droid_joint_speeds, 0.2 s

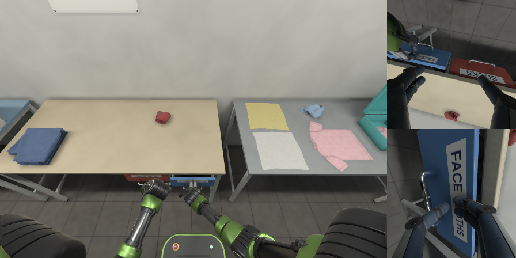R joints -42 3 57 -11 -51 48, 462 3 719, 79 0 -61, 61 1 79, 7, tips 0 -13 146, 12 11 146, -12 12 146. L joints -18 -21 110 -37 -84 -59, 396 188 866, 38 -13 -92, -3 99 -15, 100, tips 0 59 146, 12 -58 147, -12 -58 147. Torso joints 746. Base. Head 0 52. Camera 107 1 1746, 62 0 -78, 0 -100 0

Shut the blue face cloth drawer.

[0.02, 0.02, -0.03, 0.00, 0.01, -0.02, 0.92, 0.000, 0.000, 0.000, 0.000, 0.000, 0.000, 0.000, 0.000, 0.000, 0.00, 0.00, 0.00, 0.00, 0.00, 0.00, 0.20, 0.000, 0.000, 0.000, 0.000, 0.000, 0.000, 0.000, 0.000, 0.000, 0.000, 0.000, 0.000, 0.00, 0.00, 0.00]
